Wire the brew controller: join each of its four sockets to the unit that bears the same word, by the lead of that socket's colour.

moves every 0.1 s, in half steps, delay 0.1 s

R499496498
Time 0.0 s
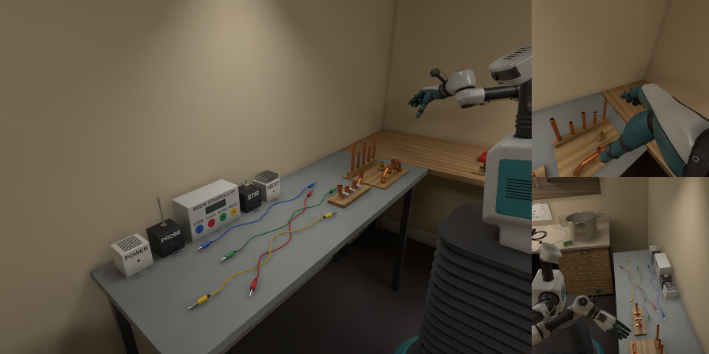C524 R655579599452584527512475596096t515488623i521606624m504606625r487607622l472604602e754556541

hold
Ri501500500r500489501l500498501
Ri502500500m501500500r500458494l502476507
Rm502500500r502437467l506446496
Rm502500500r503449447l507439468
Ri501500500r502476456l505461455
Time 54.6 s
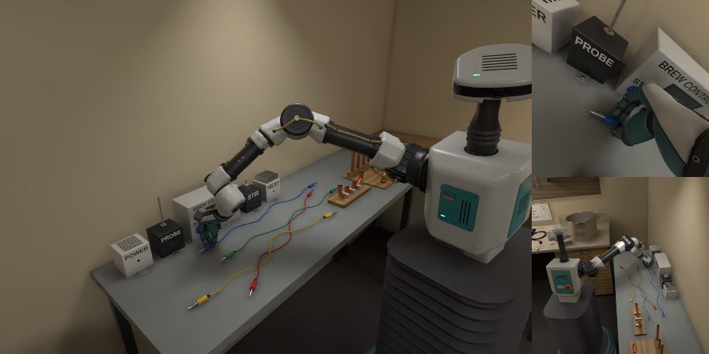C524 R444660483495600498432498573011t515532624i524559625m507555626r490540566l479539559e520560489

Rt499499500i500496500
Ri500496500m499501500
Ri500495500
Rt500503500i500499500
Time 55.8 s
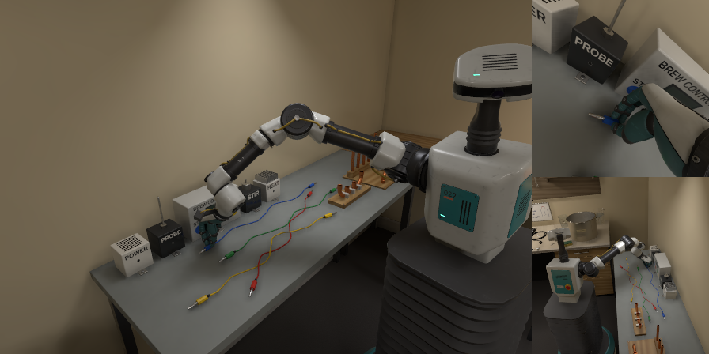C524 R444660483495600498432498573003t515535624i524553625m506553625r491540562l478540556e520560489

Rt500501500i500499500m500499500r500500501l500500501
R504496499t500498500i500502500m500501500
R504494499t500496500i500504500m500504500
R506486500t500493500i501510500m500510500r500500501l500499501
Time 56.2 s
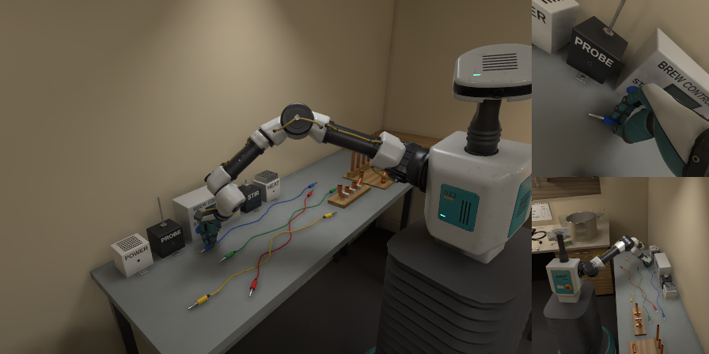C524 R444660483495600498432498573005t515534625i524554625m506554625r490540562l478540556e520560489

R511470499502500507500t500482500i500520500m500521500r500500502l500500501
R519456499503500518500t500486500i500518500l500500502
R528458504504500530500r500500502
R535466508505502541500r500500502
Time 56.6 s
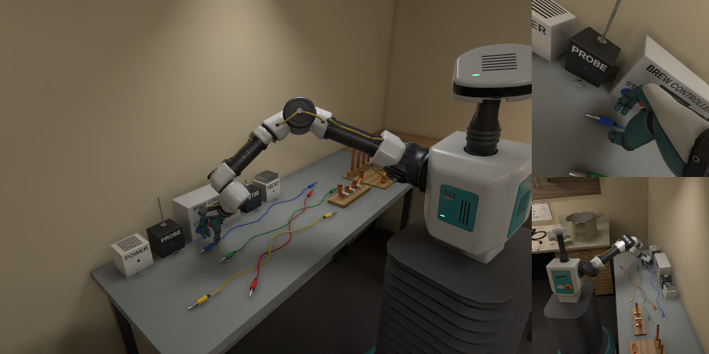C524 R446654483487599499432492573040t515519625i524573625m506574625r490540564l478540557e522557492

R534480506505500541500l501499502
R529490500503500532500
R521498498501500519500r500500501
hold
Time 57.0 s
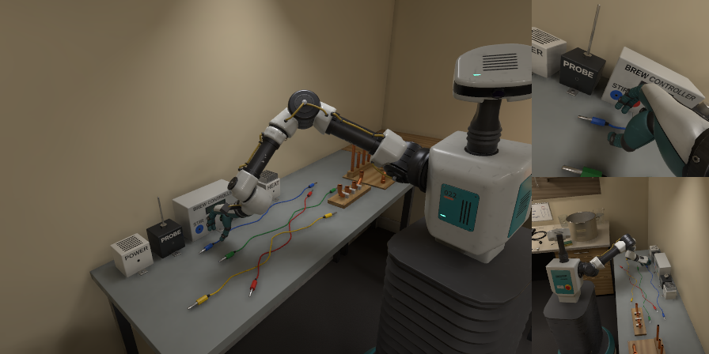C524 R452651484463593501437474573043t515517625i524575625m506575625r490540565l479539560e526553497

Rt500501500
hold
hold
R488502499500494485500t500505500i500496501m500496501
R472512496501490469500t500505500
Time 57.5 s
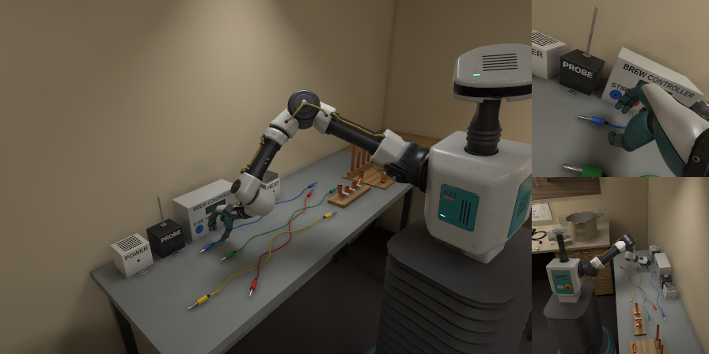C524 R452652484462593501437473573042t515518625i524575625m506575625r490540566l479539560e526553497

R464522496499488460500t500505500i500495500m500495500
R464528494498486458500t500505500i500493500m500494500
R473526494497488468500t500505500i500493500m500494500
R485520496497492480500t500505500i500494500m500495500
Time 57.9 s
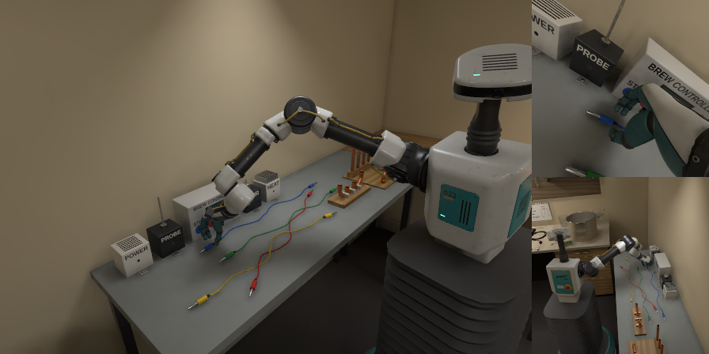C524 R445658483489599498426493567029t515524625i524568626m506569626r490540566l479539560e523557494

R499512498t500505500i500493500m500494500
Rt500505500i500493500m500494500
R506496502500500500500t500505500i500493500m500494500
R504496501t500505500i500493500m500494500
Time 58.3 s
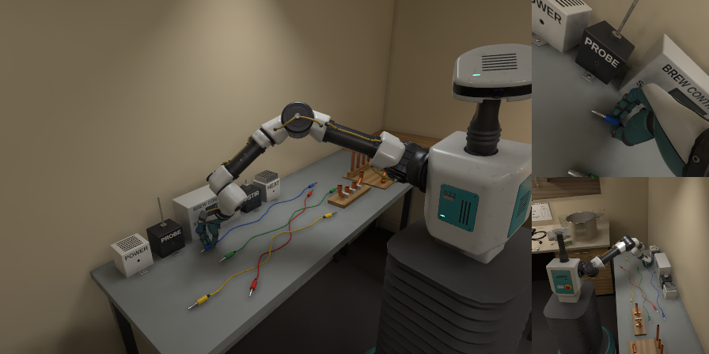C524 R444660483495600497424498565015t515530625i524560626m506561626r490540566l479539560e521560492

Rt500505500i500493500m500494500
Rt500505500i499493500m500494500
Rt500501500i499498499m500494500
Rt500505498i499495498m500498498
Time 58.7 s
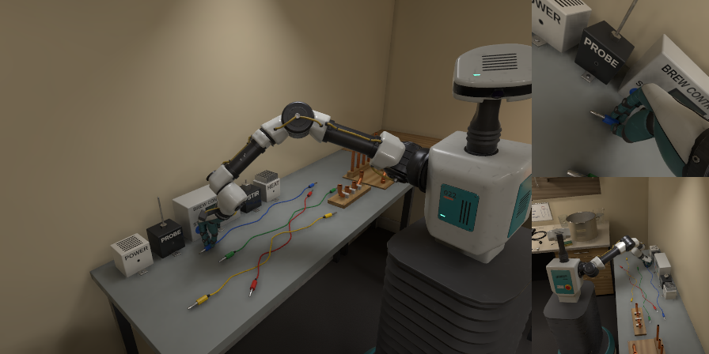C524 R444660483495600497424498565006t515534625i524554627m506555626r490540566l479539560e521560492

Rt501510497i499495498m500497498r500500498l500500498
Ri500498499m500499498r500500497
Rm500498499l500500497
Rr500501498
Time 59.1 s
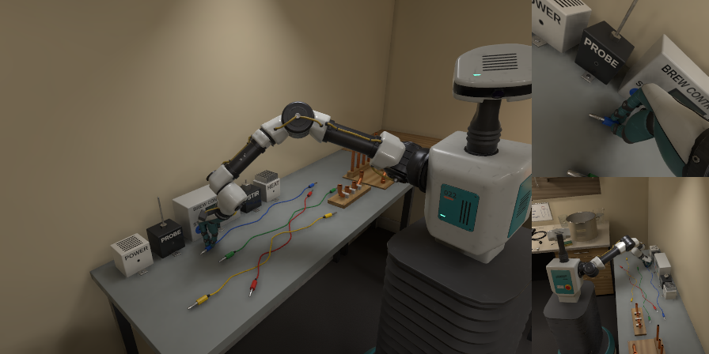C524 R444660483495600497424498565003t514534625i524550626m506554625r491540564l479539558e521560492

Rr499501498l500501498
Rt501506498m500499499r500500499l500500499
R504496499t500501500i500501500m500499500r500499501l500500501
Rt500498500i500502501m500502500
R504494501t500496500i501508502m500505500
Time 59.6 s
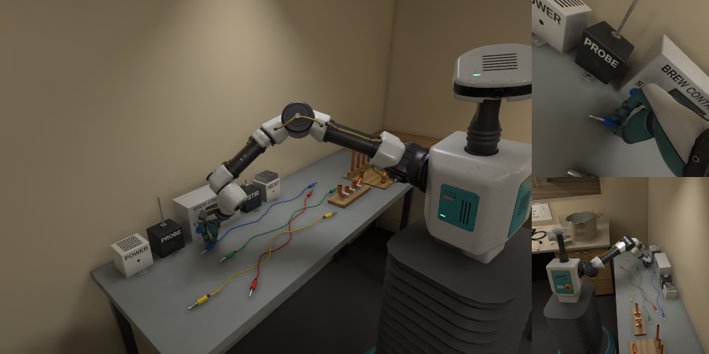C524 R444660483495600497424498565004t514532625i524550626m507554625r490540563l478539557e521560492

R506484500501500502500t501492499i500513500m500510500r500500501l500500501
R513466499502500509500t501481499i499530498m500520500r500500502l500500501
R521456500503502520500t501487499i500522498l500500502
R529462506504502530500t500493500i500513499
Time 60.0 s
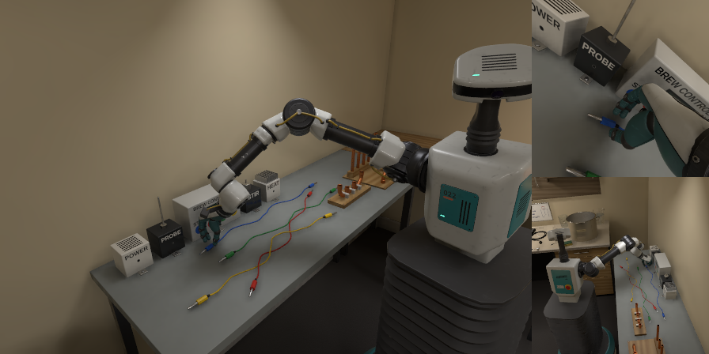C524 R445656483491600498425494565034t515520624i523570626m507569625r490540565l478539558e523558494

R535470510505502539500r500501501
R531480507503500538500t500501500
R527490501501500532500t500501500
R521498500501500519500l501500500
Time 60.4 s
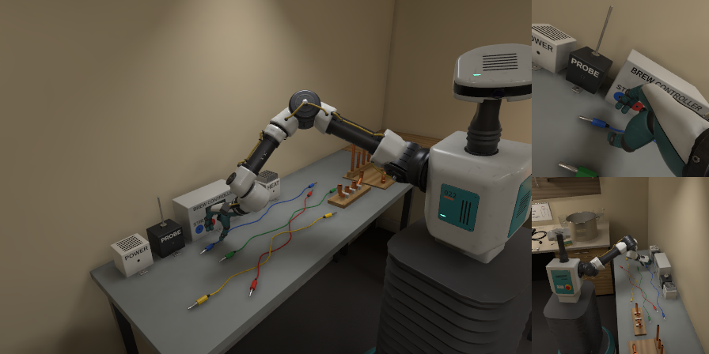C524 R450651484466594500429474565044t515517624i523576625m507576625r490540566l478539559e527554500

hold
hold
R500496500501500498500t500501500i500499500
R488504497501498484500t500505500i500495500m500496500
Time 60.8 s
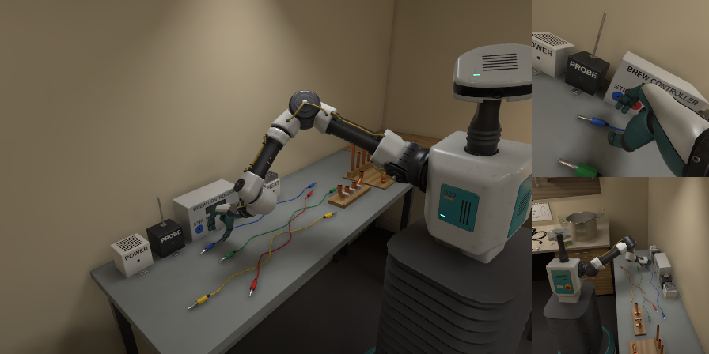C524 R452651484461592501431470565043t515517624i523576625m507576625r490541566l479539559e527554501

R475512493501494469500
R467520491499492460500t500505500i500495500m500496500
R469528491495492459500t500504500i500495500m500496500
R477528493495494467500t500504500i500495500m500496500
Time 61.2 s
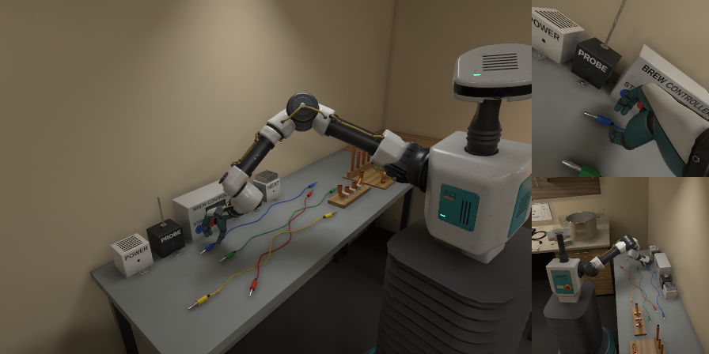C524 R447656483482598500423486563033t515522624i523570625m507571625r490541566l479539559e525555497

R487522496497496480500t500504500i500495500m500496500
R497512497498498491500t500504500i500495500m500496500
R502502499t500504500i500495500m500496500
Rt500505500i500495500m500496500
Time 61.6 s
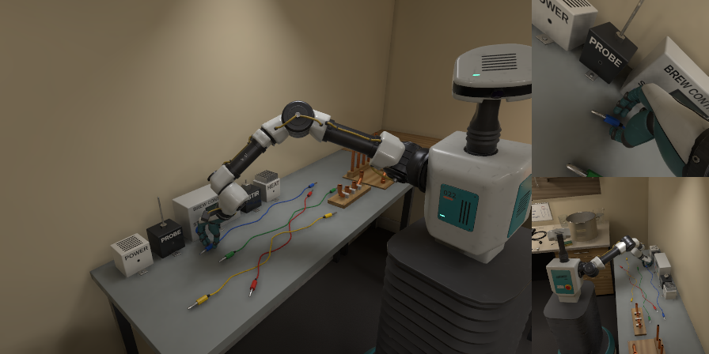C524 R445660482495600497421498561023t515527624i523564625m507566625r490541566l479539559e522559493

R504496501500500500500t500505500i500495500m500496500
Rt500504500i500495500m500496500
Rt500505500i500495500m500496500
Rt500505500i500495500m500496500
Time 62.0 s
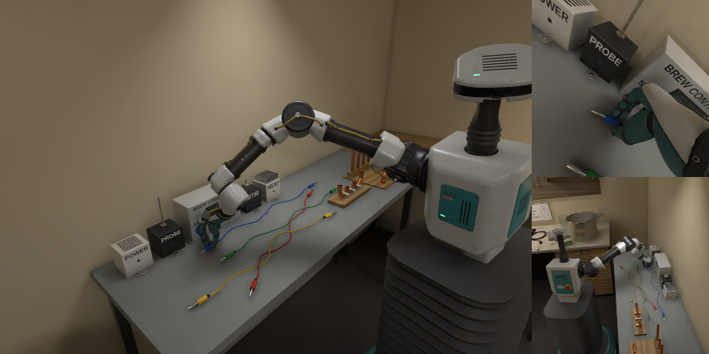C524 R445661482495600497421498561012t515532625i524558626m507561625r490541566l479539559e522560493

R504494499t500505500m500496500
Rt500500499i500500499m500496500
Rt500499499m500495500
Rt500505499i500497499m499500500
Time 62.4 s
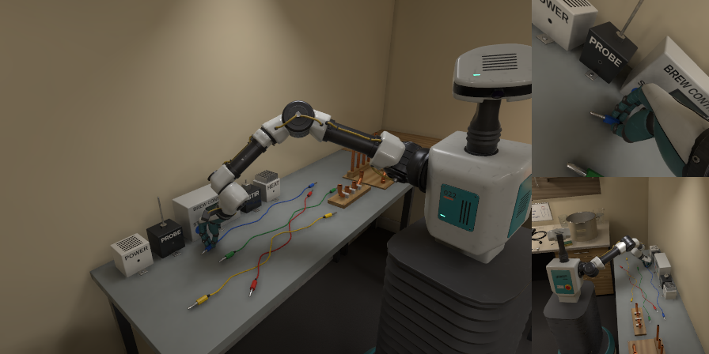C524 R445660482495600497421498561008t515534625i524556626m507557625r490541566l479539559e522560493

Rt501511498i499494499m500499499r500500499l500500499
Rr500500497l500500497
Rm500498499
R504488499499502502500t500507498m500497498r499500497
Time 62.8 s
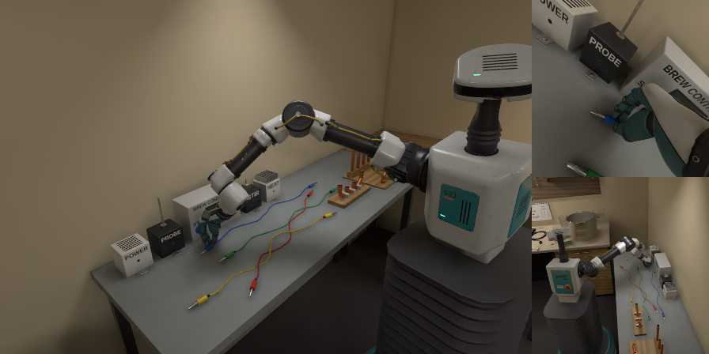C524 R445660482495600497421498561004t515537624i524555626m507557625r491541564l479539557e522559493

R508464500500508506500t500506498i499495498r499500497l500501498
R519442499501520513500i499495498m500496498
R532430499498540520500t501504499m500499500r500501498l500501498
R540434497497558526500t500498501i501500501m500501502r500500504l500499503
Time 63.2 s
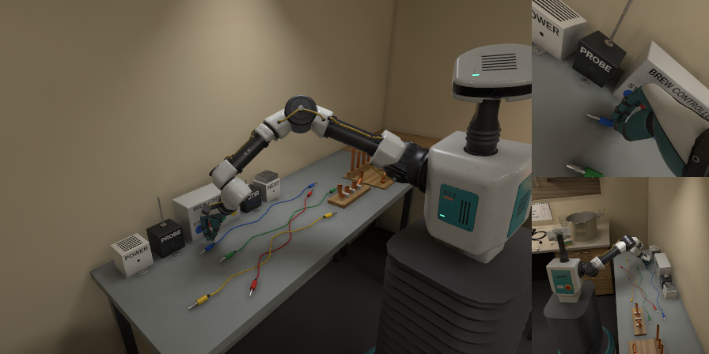C524 R447653482489599498428494569000t515542623i523551624m506554623r490540561l478540555e524556495

R532456499496546520500t500500501i501499501m500499502r500500505l501499505
Rt500501501m500497501
R504496501500504500500t500501500i499499500m499500500r500500502
Rt501506498i498496499m500497499r500500499l500500499
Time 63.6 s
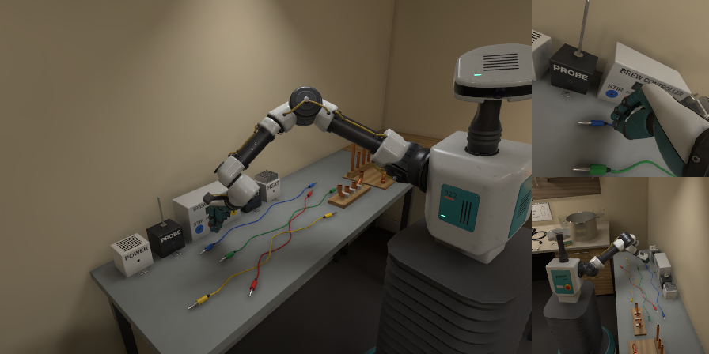C524 R451646482478598500448488585000t515541624i524551626m506553625r490541565l479539559e526550494

Rt501512495i498493497m499494497r500500497l500500497
R504496499501500502500t502514495i498492497m500493497r500500498l500500498
R506498502502496509500t501504498i500500499m500501499
R509502505506490516500t501487501i502516502m500515501r500500502l500500501
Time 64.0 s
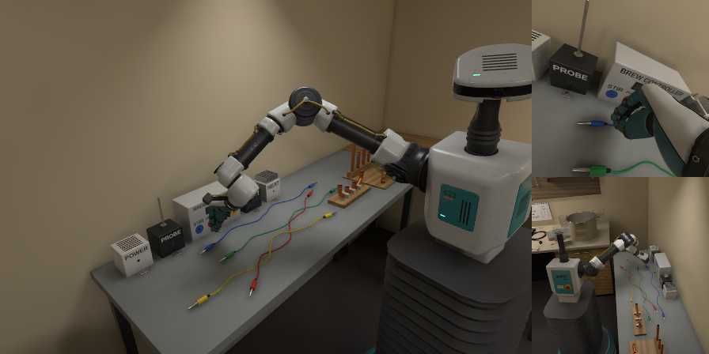C524 R451646482477597500448487584000t515544623i524550625m506551624r490540563l479539557e526550493

R510514507508478521500t500475501i502525501m501521501l500500502
R510522507512470524500t500475501i500518500m500521501r500500502
R510522503510474517500i499513499
R506514500505482510500t500494500
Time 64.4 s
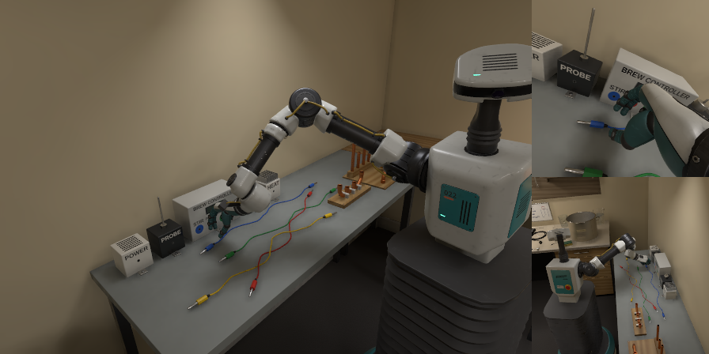C524 R452650484463593501438474574036t515521624i525571626m507573625r490540566l478539559e527552497

R504504499503490503500
hold
hold
hold
R488504499500496485500t500506500i500494500m500495500
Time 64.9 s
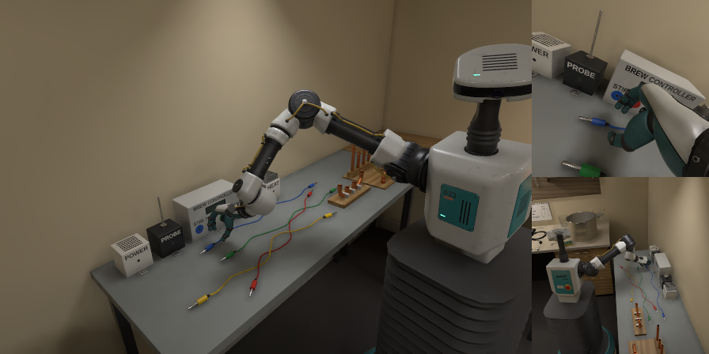C524 R452651484461592501434472570043t515518624i524576626m506576625r490540566l478539559e526553498

R474514497501490469500
R464524494500486458500i500494500m500495500
R467530492498486458500t500504500i500493500m500495500
R474530495497488468500t500504500i500494500m500495500
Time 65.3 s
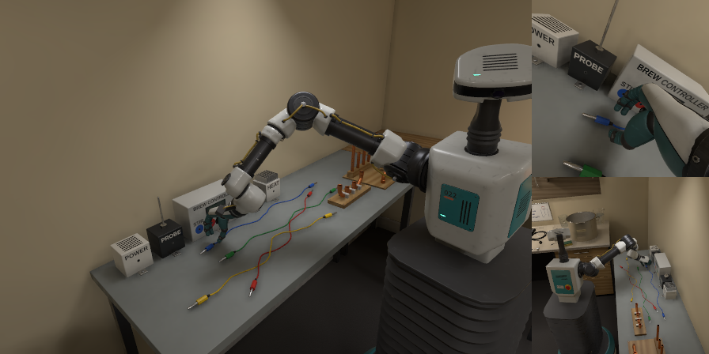C524 R448655483478598499426484566033t515523624i524570626m506571625r490540566l478539559e525555496

R488524497497492480500t500504500i500493500m500495500
R498512499t500504500i499493500m500495500
Rt500505500i499493500m500495500
R504496499500500500500t500505500i500493500m500495500
